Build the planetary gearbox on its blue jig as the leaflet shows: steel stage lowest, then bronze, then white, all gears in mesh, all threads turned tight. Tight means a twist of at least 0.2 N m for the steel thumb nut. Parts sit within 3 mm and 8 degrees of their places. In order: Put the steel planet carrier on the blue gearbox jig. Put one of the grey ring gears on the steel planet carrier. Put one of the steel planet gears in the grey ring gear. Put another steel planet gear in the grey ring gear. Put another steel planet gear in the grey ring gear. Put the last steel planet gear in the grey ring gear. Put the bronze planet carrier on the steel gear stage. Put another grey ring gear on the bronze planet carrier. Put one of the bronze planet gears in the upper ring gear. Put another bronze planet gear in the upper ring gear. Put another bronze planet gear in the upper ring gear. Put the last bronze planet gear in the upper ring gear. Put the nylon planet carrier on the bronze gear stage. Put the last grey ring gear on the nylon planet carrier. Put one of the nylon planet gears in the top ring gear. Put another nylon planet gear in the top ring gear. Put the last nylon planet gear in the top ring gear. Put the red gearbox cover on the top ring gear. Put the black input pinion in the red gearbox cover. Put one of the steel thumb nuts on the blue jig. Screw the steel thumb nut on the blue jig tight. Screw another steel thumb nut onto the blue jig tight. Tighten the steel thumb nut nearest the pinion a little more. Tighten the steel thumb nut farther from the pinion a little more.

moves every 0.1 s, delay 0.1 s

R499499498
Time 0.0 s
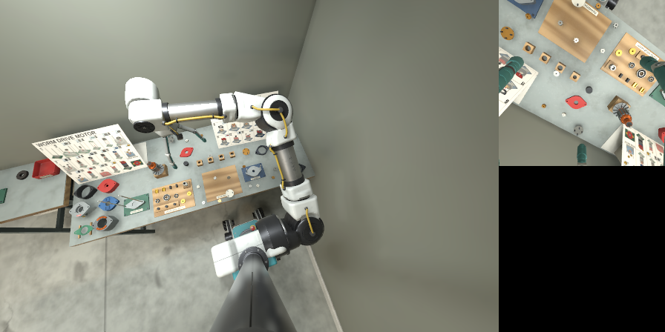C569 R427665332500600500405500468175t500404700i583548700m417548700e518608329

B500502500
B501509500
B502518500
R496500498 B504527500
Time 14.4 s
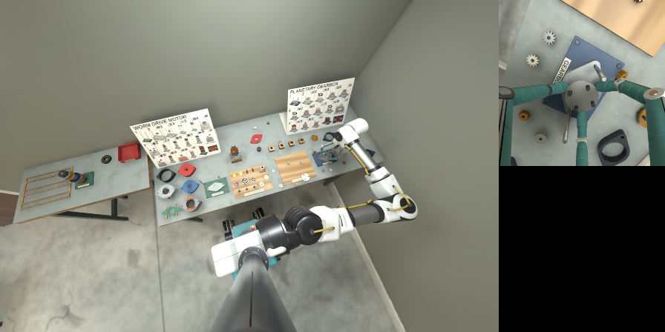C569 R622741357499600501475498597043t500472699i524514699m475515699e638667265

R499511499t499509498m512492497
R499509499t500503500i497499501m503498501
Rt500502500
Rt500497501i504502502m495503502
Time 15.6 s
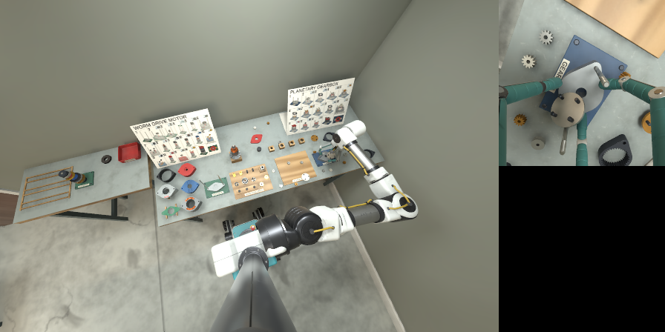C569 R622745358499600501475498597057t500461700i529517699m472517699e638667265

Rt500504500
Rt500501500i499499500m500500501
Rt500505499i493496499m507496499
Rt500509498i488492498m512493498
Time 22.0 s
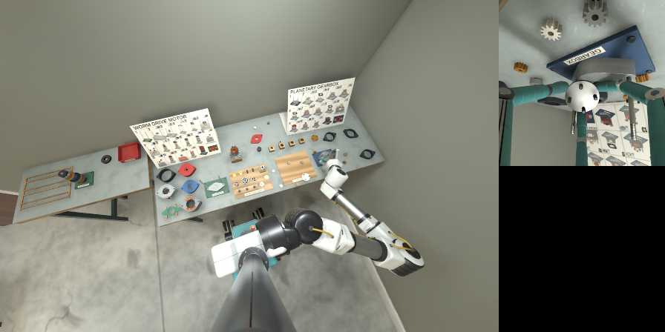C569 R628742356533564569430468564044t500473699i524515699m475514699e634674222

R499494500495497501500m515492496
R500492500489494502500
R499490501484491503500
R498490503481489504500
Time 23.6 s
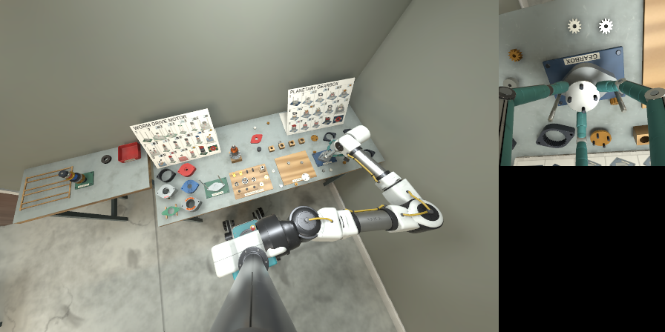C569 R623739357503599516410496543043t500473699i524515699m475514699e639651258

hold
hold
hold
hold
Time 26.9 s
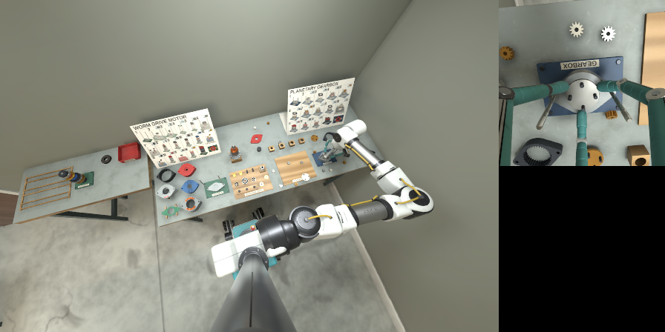C569 R622745357499600500406499533045t500472699i525516699m474515699e638652268

Rt500494500i504502500m495503501
Rt500493501i505502500m495503501
Rt500493501i505501500m495503501
Rt500495501i502499500m495503501
Ri500499500
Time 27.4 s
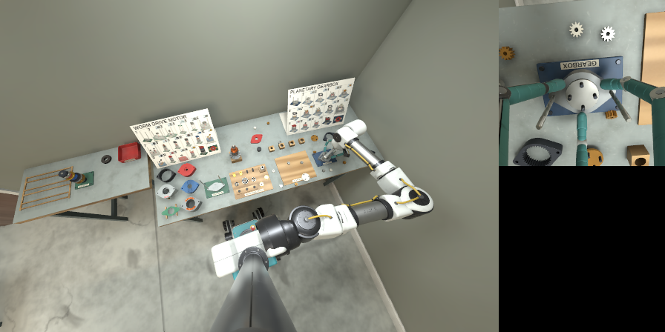C569 R622745357499600500406499533058t500465700i531519699m469518700e638652268

Rt500501500m501499500
Rt500505499i496497500m506496499
Rt500510498i491494498m512493497
Rt500513497i485491497m516491496
Rt500509498i491495498m512493497
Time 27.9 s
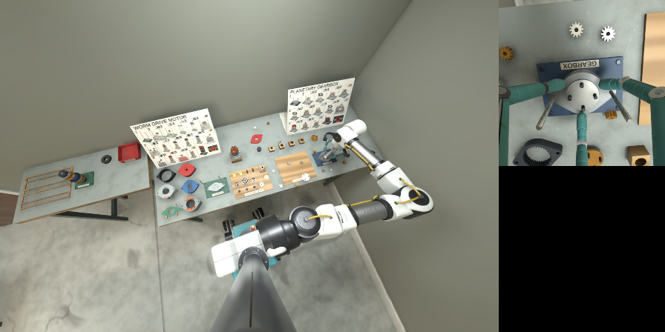C569 R622745357498600499406499533055t500466699i529517699m470517700e638653268

Rt500506499i498499500m509494498
R499493499t500504500i503502502m506496499
R499484499t500502500i504502502m504497499
R500472500501499500500
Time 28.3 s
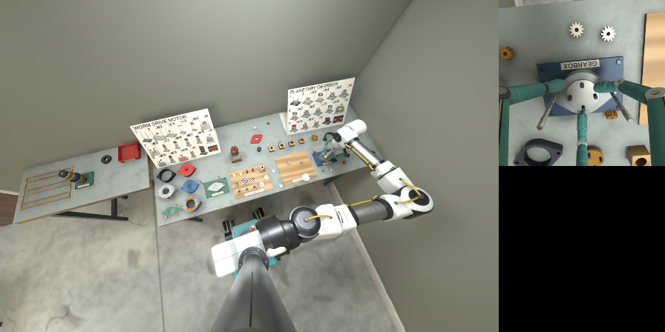C569 R622745357498600499406499533048t500468699i523513697m471517699e638652268

R501463502t500495501i505503501m495503501
R502459504e500503501
R501469504
hold
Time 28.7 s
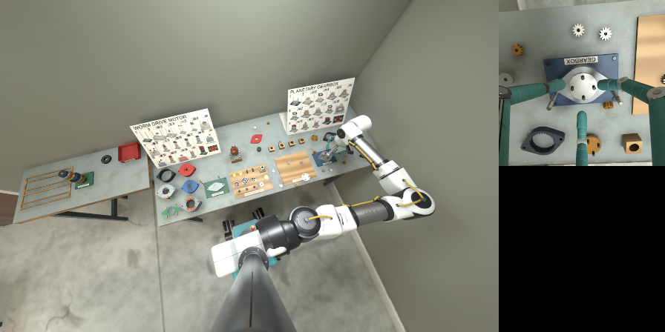C569 R623735358498600500405498532054t500466700i528516699m471517699e638652267

hold
hold
hold
R500492501
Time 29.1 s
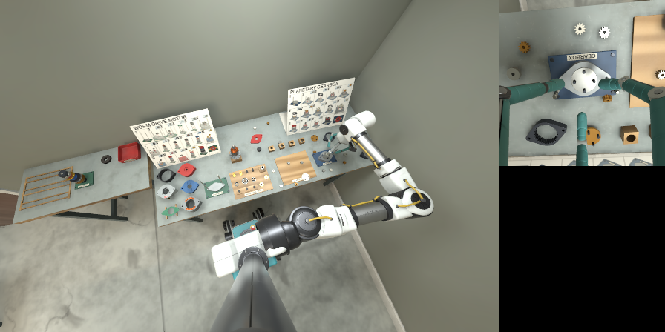C569 R623731359498600500405498532055t500465700i529517700m470517699e638653267

R502485504500499500500t500499500i502501500m498501500
R504479509500498500500
R505478514500497499500t500498500i502501500
R507482519500496499500t500498500i502501500m498501500
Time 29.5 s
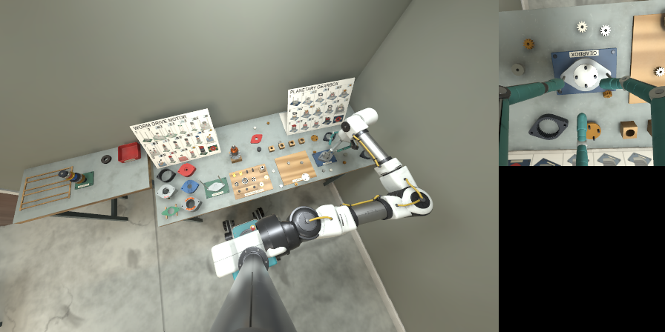C569 R624727361498600500405498531058t500465700i531518700m469518699e638653268

R508488523500495499500t500498500i502501500
R510496527500495500500t500497500i503502500m497502500
R512503531500494500500i502501500m498501500
R514512538500493499500t500495500i505503500m495503500
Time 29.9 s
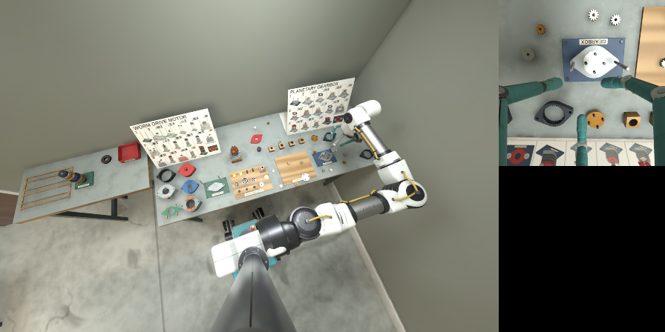C569 R627724368499600500404499526064t500462700i533519699m467519699e637653275

R517521545501491499500t500498500i502501500m498501500
R519529550501490499500t500493500i506504500m494503500
R520534551501489499500t500498500i502501500m498501500
R517535544501490498500t500493500i506503500m494503500
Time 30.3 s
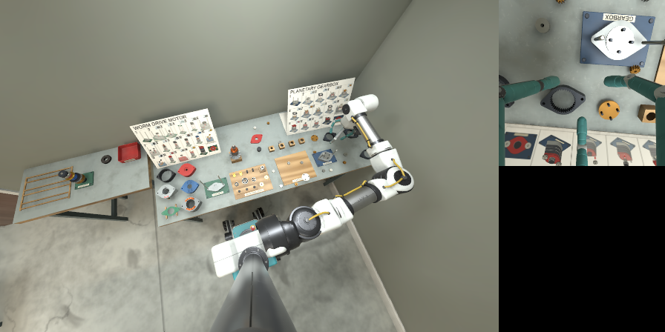C569 R633731383498600499401499517075t500456700i538522699m462522699e632656288

R513533534501492498500i504502500
R508527521
R505521511501497499500m499501500
R502513504
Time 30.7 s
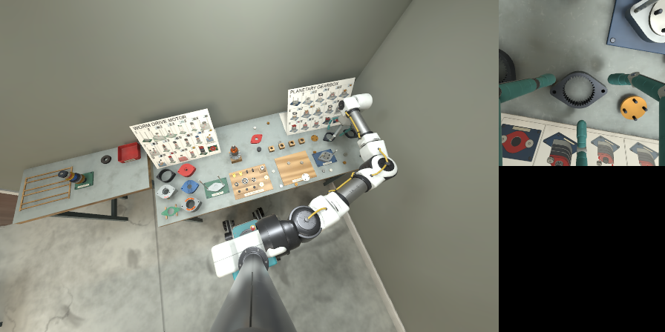C570 R637742393500600499400500509084t500451700i542524699m458524699e625659301

R500506500
hold
hold
hold
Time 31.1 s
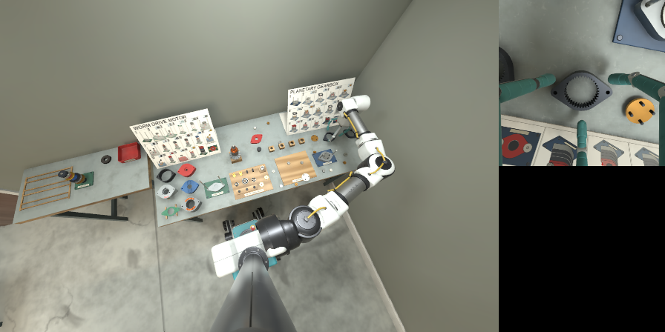C570 R638744394500600500400500508085t500451700i542524699m458524699e624660302

hold
R498506500
R498514501501499500500
R498519501
R499518500
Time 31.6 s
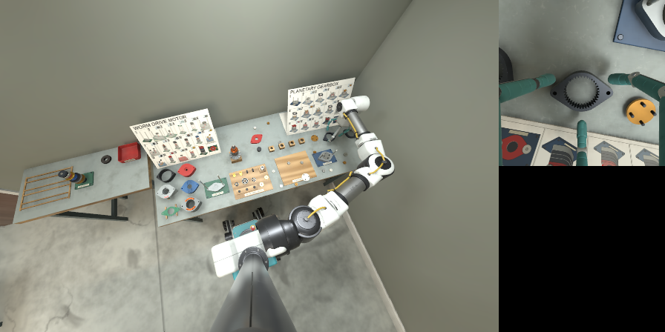C569 R637746395500600500400500507085t500451700i542524699m458524699e624661303

R499511499
hold
hold
Rt500503500i497499500m502499500
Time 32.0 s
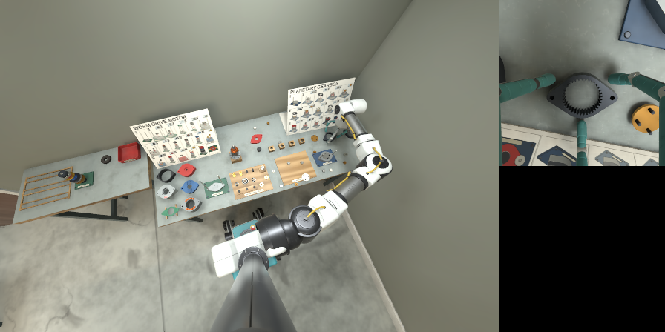C570 R637751395500600500400500507085t500451700i542524699m458524699e623662303

Rt500508500i493496500m507496500
Rt500501500i498499500m502499500
Rt500506499i493496499m508495499
Rt500503500i498499500m502499500
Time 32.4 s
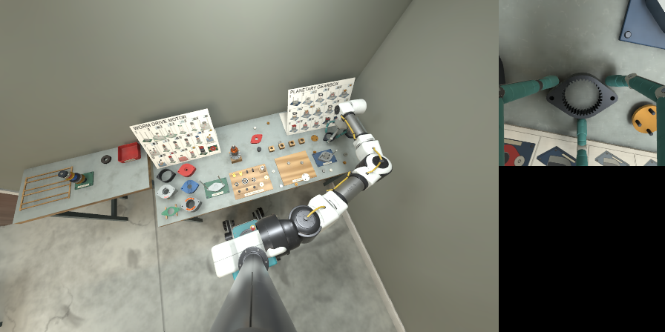C570 R637751395500600501400500507074t500456700i537522699m462522699e623662303

Rt500505500i496497500m504498500
Rt500501500i499499500m501499500
Rt500505499i493496499m507496499
Rt500509498i488493498m513493498
Rt500511498i485492497m515492497
hold
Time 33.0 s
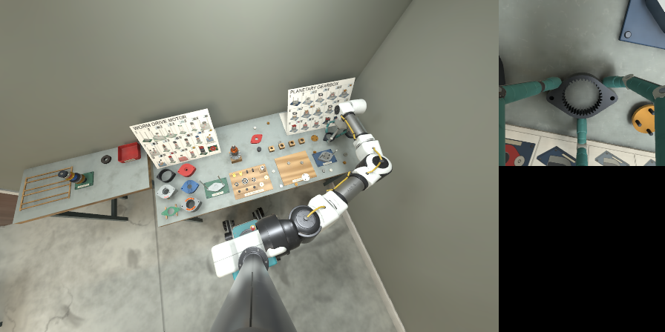C570 R637751395500600501400500507067t500461699i534519699m465520699e623662303

hold
Rm514491498
Ri486494498
R498498498
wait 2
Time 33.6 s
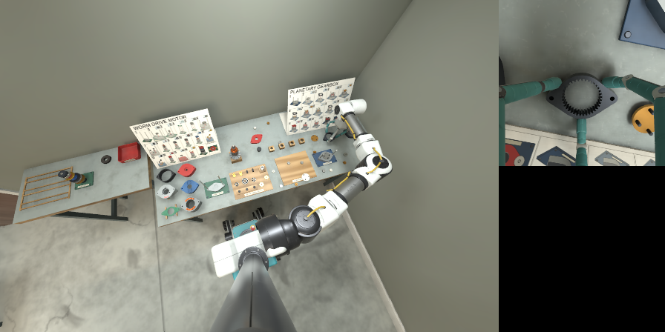C570 R637751395500600501400500507066t500461699i534519699m465520699e623662303

Rm516492497
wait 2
R499492498t500514498i481490496m521489495
R498486497500501500500i480490496m522488495
R497476495t500515497i479490495m523488494
R496468491500502500500
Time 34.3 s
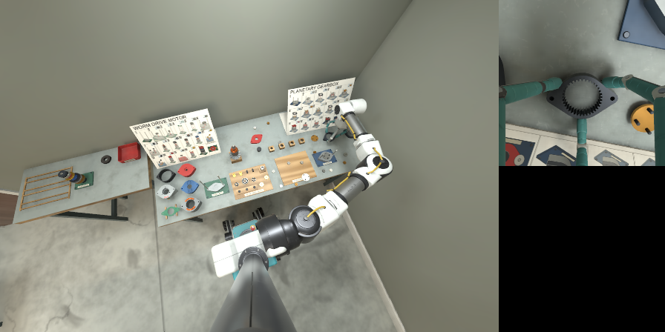C570 R637751395500600500400500507065t500462699i534519699m465520699e623662303

R495463486500503500500
R493463481500504500500
R490465475500504500500
R488467471500504500500
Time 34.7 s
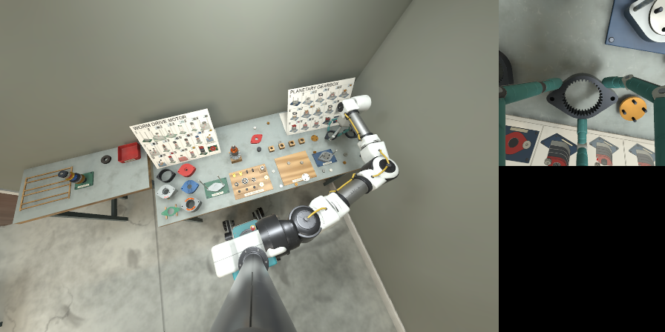C570 R636740391500600501400500510065t500462699i534519699m465521699e626659298

R486469465500504500500
R485470460500504500500
R482471453500505500500
R480472447499505501500e517493457
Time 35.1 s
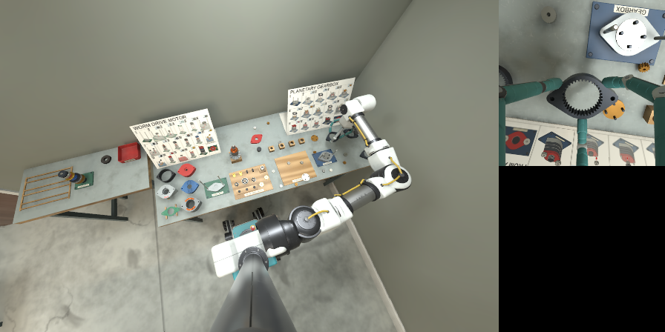C570 R632731382500600501401500514065t500462699i534519699m465521699e632656288

R479475445499505501500t500513498i478491495m522487495e514494456
R479479447499505501500e512497457
R482486454e509498463
R485494463499504500500
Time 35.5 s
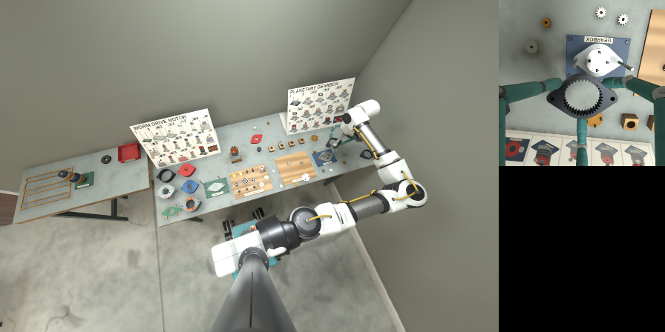C569 R626723366500600501402500520065t500462699i533520699m465520699e637653273

R490502475
R494508486
R497507493
R498504497500500501500
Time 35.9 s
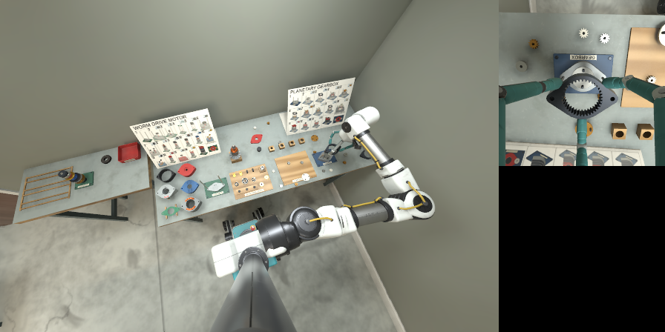C569 R622723357501600500403501523065t500462699i533520699m465520699e638653265

hold
hold
hold
R500498498
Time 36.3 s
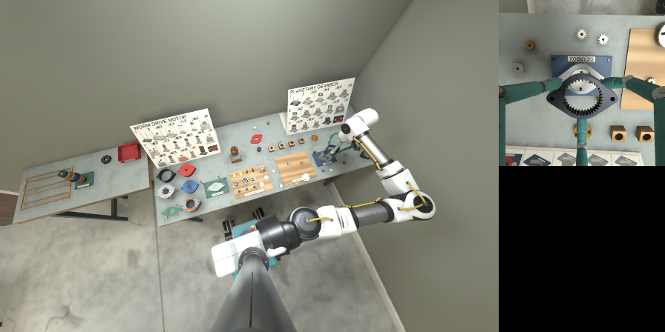C569 R622725356500600500403500523065t500462699i533520699m465520699e638652265

hold
R500499498
R500501499
R500503499
R500504499
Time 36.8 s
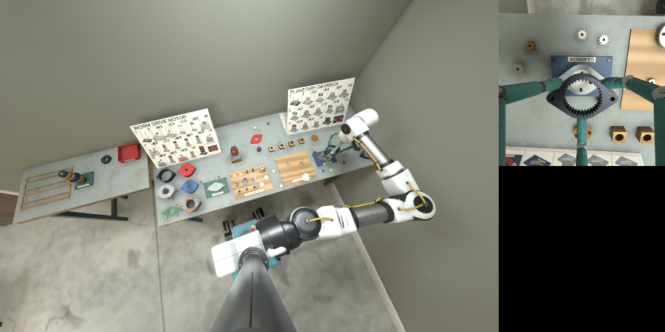C569 R622725356500600500403500523065t500462699i533520699m465520699e638652265

R500506499
R500510499501501500500
R499518499i478491495m523488495
R499527498
